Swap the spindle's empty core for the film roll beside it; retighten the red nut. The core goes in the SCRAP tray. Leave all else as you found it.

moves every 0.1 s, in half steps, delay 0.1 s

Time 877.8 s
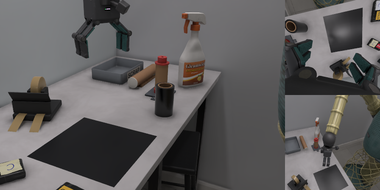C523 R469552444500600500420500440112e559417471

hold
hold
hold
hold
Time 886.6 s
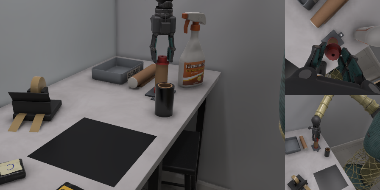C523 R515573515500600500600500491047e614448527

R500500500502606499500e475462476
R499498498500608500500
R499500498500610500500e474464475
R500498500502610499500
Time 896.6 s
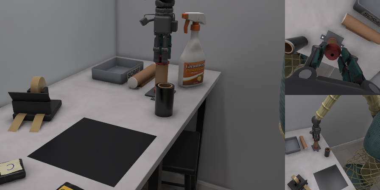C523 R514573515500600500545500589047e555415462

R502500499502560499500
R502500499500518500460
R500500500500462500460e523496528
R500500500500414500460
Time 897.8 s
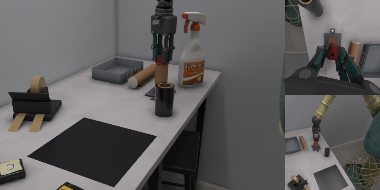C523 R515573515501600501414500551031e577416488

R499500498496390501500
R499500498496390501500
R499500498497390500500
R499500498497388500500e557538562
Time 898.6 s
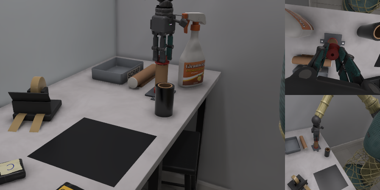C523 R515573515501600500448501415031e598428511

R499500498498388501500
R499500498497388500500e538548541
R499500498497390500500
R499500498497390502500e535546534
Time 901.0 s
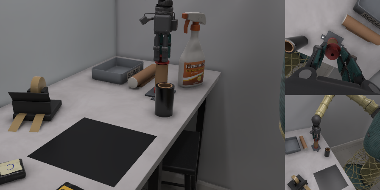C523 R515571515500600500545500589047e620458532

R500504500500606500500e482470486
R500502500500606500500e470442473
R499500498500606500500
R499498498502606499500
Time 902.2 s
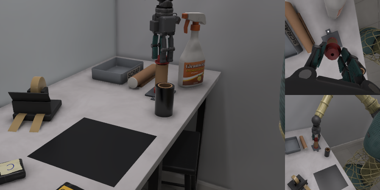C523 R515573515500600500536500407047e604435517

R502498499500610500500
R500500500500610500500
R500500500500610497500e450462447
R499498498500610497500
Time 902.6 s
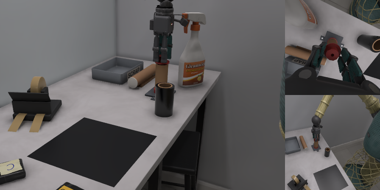C523 R515573515500600500446500416047e592424505

R499498498502610499500
R500498500502610499500e450470443
R500500500502610499500
R501500502502610499500
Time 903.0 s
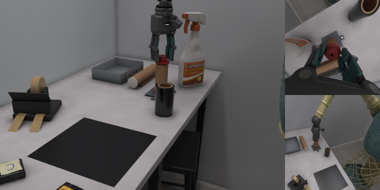C523 R515572515501600500404501474047e584419495

R500500500502610499500e451482444
R500498500502610499500
R502500499500606500500e460490453
R500500500501600502500e465494456
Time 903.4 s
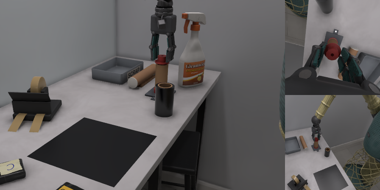C523 R515572515501600500415501553047e573415483

R500500500502600499500
R500498500502602499500e456498445
R499498498502608499500
R502500499502610499500
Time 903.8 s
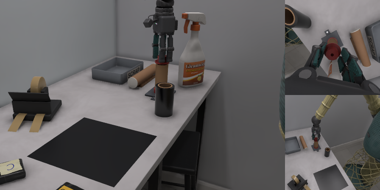C523 R514572515500600500477500597047e564414473

R500500500502606499500e460506450
R499500498501602502500e477504472
R500500500501594502500e494500492
R502500499500560500500e501500502
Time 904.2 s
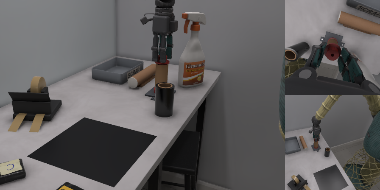C523 R515573515500600500559500580047e556415462

R502500499500516500460
R500500500500462500460
R499500498500416500460e538494547
R500500500500392500467
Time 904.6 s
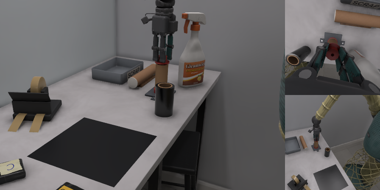C523 R515573515500600500542500591032e560414467

R500500500497388500500
R499500498497388500500e552502563
R499500498498388501500
R500500500498388501500e554506562
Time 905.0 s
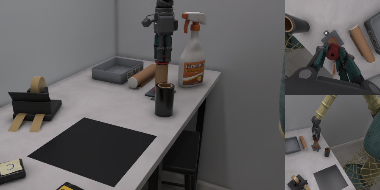C523 R515572515501600500469500595032e567414476

R500500500498390501500
R499500498498390501500e555516564
R499500498498390501500
R499500498498390501500e555524564
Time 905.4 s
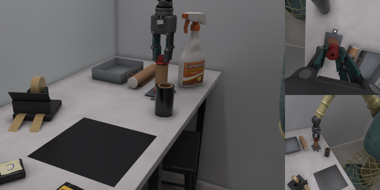C523 R515572515500600500405500531032e581417493

R499500498498392501500
R499500498498390501500e556532561
R499500498498390501500e556538561
R499500498498390501500
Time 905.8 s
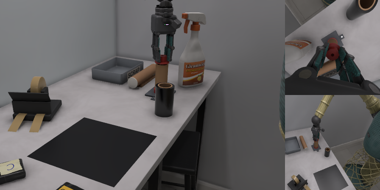C523 R515572515500600500408500461032e590422502

R499500498498390501500e551542554
R499500498500390500500
R499498498498388501500e544544545
R499500498498390501500e545546544
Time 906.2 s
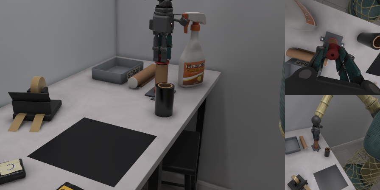C523 R515572515501600500477500403032e603433516

R499500498498390501500
R499500498498392501500e535542534
R499500498498390501500
R499498498498390501500e530538527
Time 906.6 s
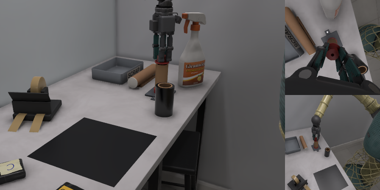C523 R515572516501600500547499412032e609440522

R499498498500392503500
R499498498500394503500e523534520
R499498498500396500500
R500500500500396500500e518532517
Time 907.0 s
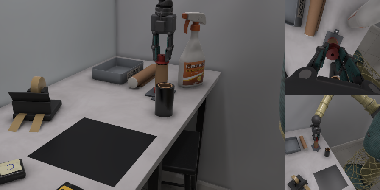C523 R515572516500600500596500473032e614448527

R499500498498394501500
R500498500498394501500e519532516
R500498500498394501500
R499498498498396501500e514526512
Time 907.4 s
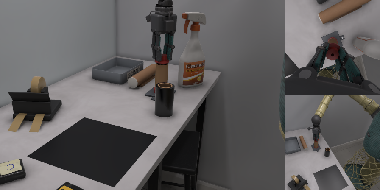C523 R515572516501600500582500558032e619456531

R499498498498394501500
R499498498500394500500e513524510
R499498498501394502500
R499498498498412501500
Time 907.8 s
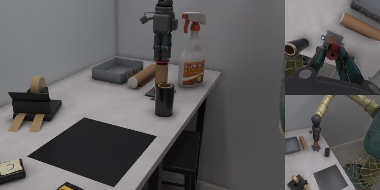C523 R515571516501600500516499599032e621460533

R499498498498452501500e506514505
hold
hold
R499480498
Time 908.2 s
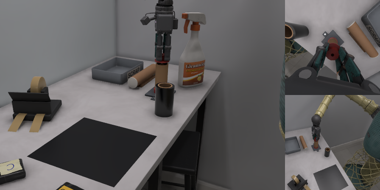C523 R515571516500600500495500600032e622462533

R493460498500502500500
R468460491500514500500
R441476484500526500500e445490486
R413492480502540499500e418498481
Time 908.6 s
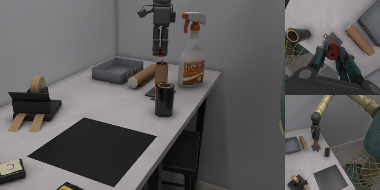C523 R508564514500600500505500600032e617458531

R399504479502548499500e399504476
R403526478500552500500
R418552481501552502500
R448582487501552502500
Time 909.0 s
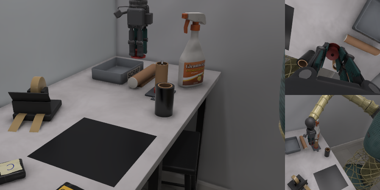C523 R488569509501600500541500591032e596461526

R474602495501554502500e450548493
R492608499501554502500e464554499
R500608500501552502500e469552498
R503594500501544502500e473544498
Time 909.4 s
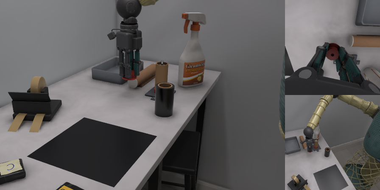C523 R485589509501600499570500572032e587469525

R502578499501536502500e478536497
R502552499500522500500e486526498
R502532499
R500514500
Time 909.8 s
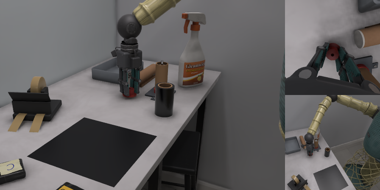C523 R485604509501600499584500554032e582478524

hold
hold
R502502499500500500515
hold
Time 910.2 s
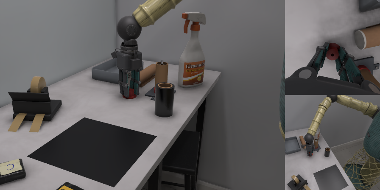C523 R485605509501600500584500554033e582478524

hold
hold
R500484500
R500456500
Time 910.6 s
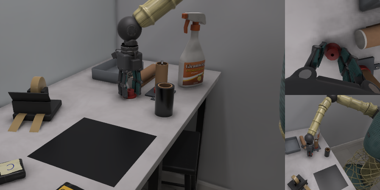C523 R485605508501600500584500554047e582478524

R498426501e517456500
R499404498e526448501
R503392500e533440500
R507390502e533436498
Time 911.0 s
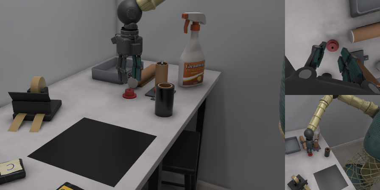C523 R485588509500600500584500554047e586470524

R524400505500500500524e546440501
R550418510e564448509
R578446517e579458515
R595476523e590472520
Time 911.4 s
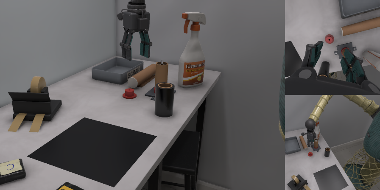C523 R495567511500600500584500554071e601454526

R598504524e588488521
R590520520e574500519
R564538515e546512515
R531560504e508528511
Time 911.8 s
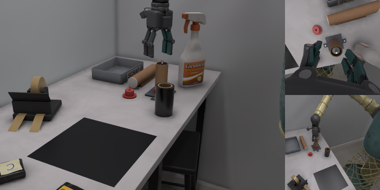C523 R513569515499600500584500554071e615452529

R508568501e484536509
R499558498
R499538498
hold
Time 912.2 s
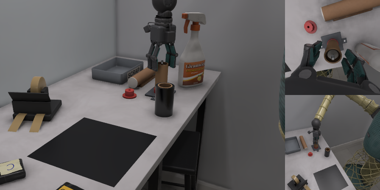C523 R515583515500600500584500554071e614459531

hold
R500500500500500500472
hold
hold
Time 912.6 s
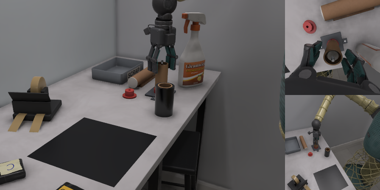C523 R515583515500600500584500554067e614459531

hold
hold
hold
R500470500
R500438500e518472494
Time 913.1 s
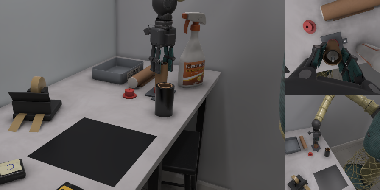C523 R515583515500600500584500554046e614459531

R499414498e526460491
R499408498e526456488
R499408498e526456488
R497414500e524462489
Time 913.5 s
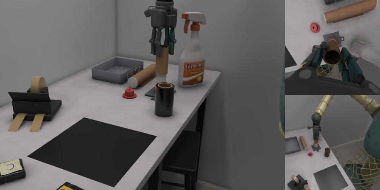C523 R515562515500600500584500554045e621449529

R494420505e517468490
R486430515e507476490
R463458540e484496495
R441490564e456520501
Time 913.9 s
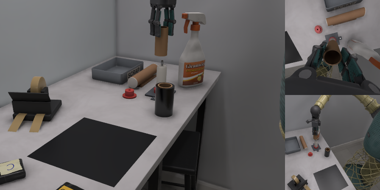C523 R511548520500600500584500554045e622444527

R430516577e441536504
R428524581e438542504
R429522581e433544500
R427522580e430546497
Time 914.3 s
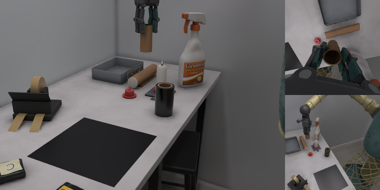C523 R496551537501600499584500554045e608453527

R427524580e429550496
R427528580e424554492
R430534580e422560489
R435542574e422566486
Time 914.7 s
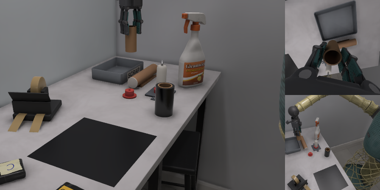C523 R481557554501600498584500554045e592465526

R447564560e432572486
R464582539e447570490
R482574519e471552494
R495554506e487532500
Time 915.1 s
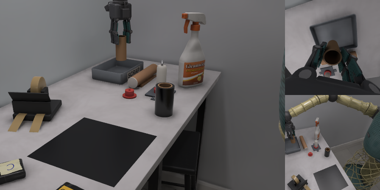C523 R473572563501600498584500554045e580479523

R500528500e500512500
Re500502500
hold
hold
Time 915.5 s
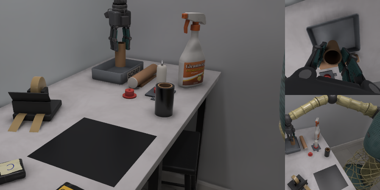C523 R473575563500600499584500554045e580481523

R501522502
R503544500503500500500
R503552500
R500544500e498528501
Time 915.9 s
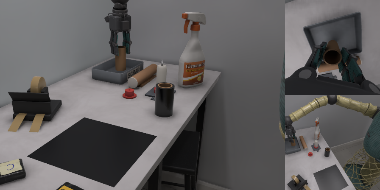C523 R473583564500600501584499554045e579484523

R500532500e497528502
R502522499
R502512499
hold
